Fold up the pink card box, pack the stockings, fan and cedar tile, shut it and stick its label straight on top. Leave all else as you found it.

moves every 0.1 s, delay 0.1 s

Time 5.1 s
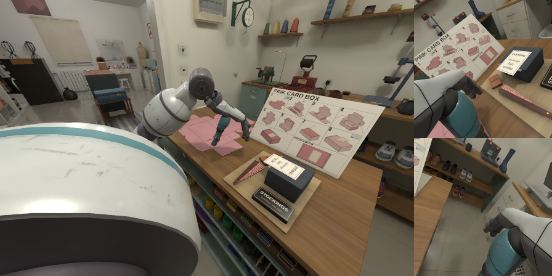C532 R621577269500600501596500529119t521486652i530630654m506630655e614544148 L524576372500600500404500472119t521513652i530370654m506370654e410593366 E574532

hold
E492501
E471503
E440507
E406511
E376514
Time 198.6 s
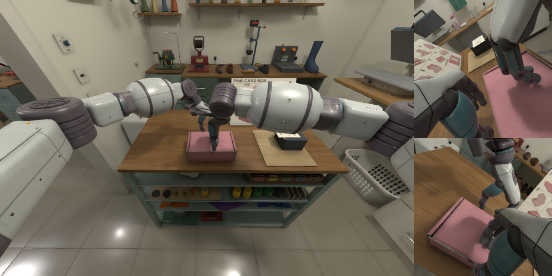C540 R507604370500598478497522598040t521528653i530590654m506587654e617545313 L501613412500600500401500486045t522475653i530409654m506409655e406547324 E500540

R531485512494483498500t501510498i500494499m500497499 L471465496499501500500t500495500i500504500m500506500
R533491513493483499500t500501500i500498500m500499500 L466473491497503500500t500492500i500508500m500509500
R534494514493482498500t500504500i500497500m500498500 L461483486496505500500t500490500i500510500m500510500e474493489
R533495513493482498500t499496501i500501501m500501501 L458489482495506500500t500491500i500510500m500505500e472495486
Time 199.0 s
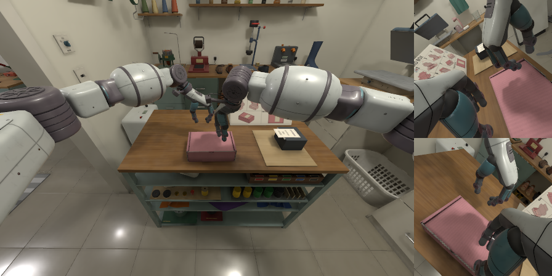C540 R518599374508596472478529593031t522534652i530585654m506585654e622543311 L490601411500600499401500487036t522470653i530413654m506415655e398543322 E500540

R532495512494482498500 L457492480494506500500t500497500i500504500m500504500e474497487
R532495512494482498500 L460494480494506500500t500501500m500501500e477500488
R533497512494482497500 L475497487496504500500t500495498i500503499m500504499e485500491
R533498513494482496500t500499500 L490499495498502500500t500499500i500501500m500501500
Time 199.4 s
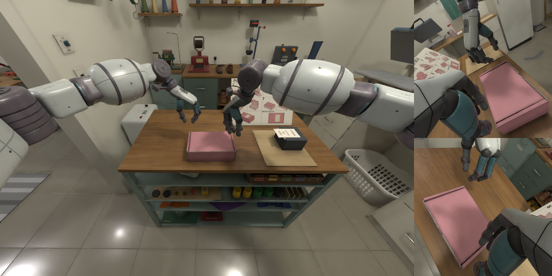C540 R532596379519593467456538582035t521530653i530586655m506586655e626542308 L474596403500600493400500496022t522464653i530421654m506421655e387541316 E500540

R533499512495482495500 L500501500t500498500i500501500m500501500
R533501512495482495500 Lt500492498i500505499m500503499
R533501512495482495500 Lt500501500i500500501m500499500
R532501511495482495500e496495504 Lt500502501i500499501m500499500
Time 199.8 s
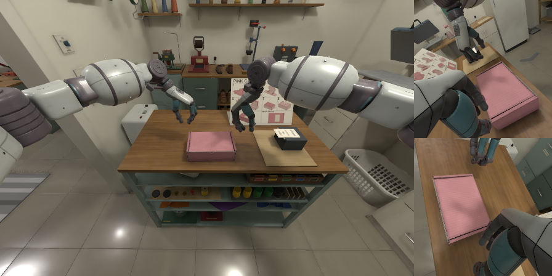C540 R546596384533589467440546565036t521530653i530586655m506586655e626541307 L471596402500600492400500497015t522459652i530424654m506424654e386542315 E500540

R532502510495482495500e498494501
R532503511496482494500
R532504511497482494500
R532508510497482493500
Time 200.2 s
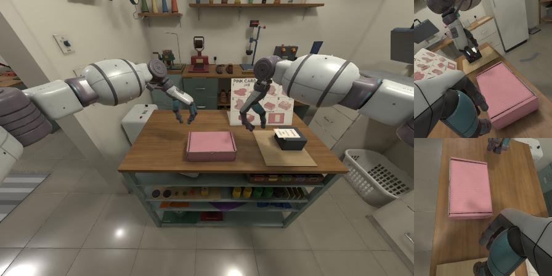C540 R562597390548583473428555543036t521530653i530586655m506586655e625541309 L471596402500600492400500497018t522461653i530423655m506423654e386542316 E500540

R532507511497482493500
R532507511498482493500
R532508510498482493500e501498499
R533510509498482493500e501498500
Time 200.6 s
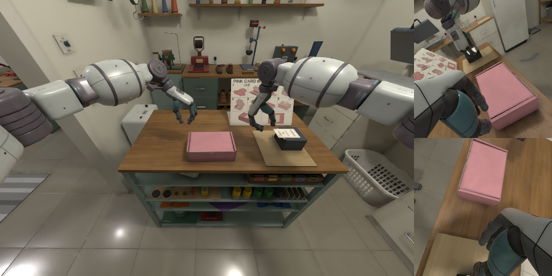C540 R575600394561578485425563522036t521530653i530586655m506586655e625541309 L471597402500600492400500497018t522461653i530423655m506423654e386542316 E500540

R533510510498481493500e503499497
R530508509499483494500e503500498
R519505506499489496500
R508502502
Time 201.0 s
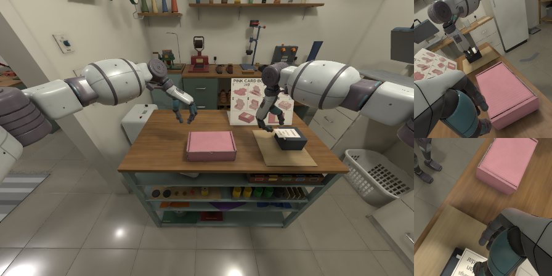C540 R587603398569572498428569503036t521530653i530586655m506586655e626540308 L471596402500600492400500497018t522461653i530423655m506423654e386542316 E500540

hold
hold
hold
hold
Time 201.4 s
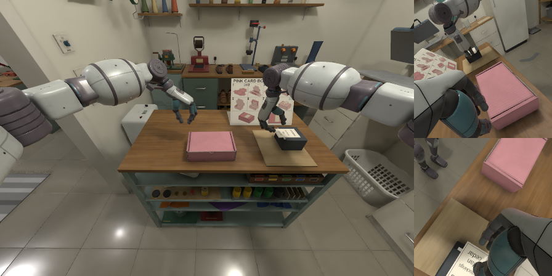C540 R589603399570571500429570500036t521530653i530586655m506586655e626540308 L471596402500600492400500497018t522461653i530423655m506423654e386542316 E500540

R500500499
R499499498 L500499500
hold
hold
hold
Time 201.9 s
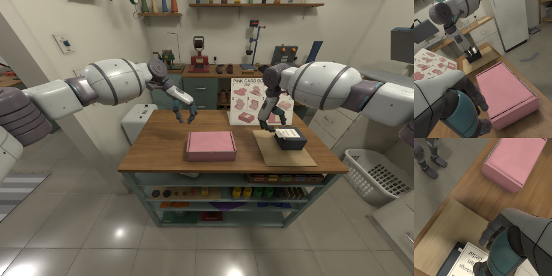C540 R589603399570571500429570501036t521530653i530586655m506586655e626540308 L471596402500600492400500497018t522461653i530423655m506423654e386542316 E500540

R501511501t500501500i500499500
R502522501t500502500i500498500m500498500
R504525501t500503500
R507519501500499500500t500507499i500495499m500497499
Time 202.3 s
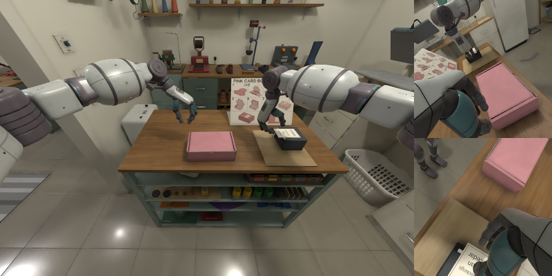C540 R590607399570571500429570500035t521530653i530585655m506586655e626542308 L471596402500600492400500497018t522461653i530423655m506423654e386542316 E500540

R510511501t500501500i500498500m500499500
R511505500i500501500 L500500499
R508502500i500502500
R503501499
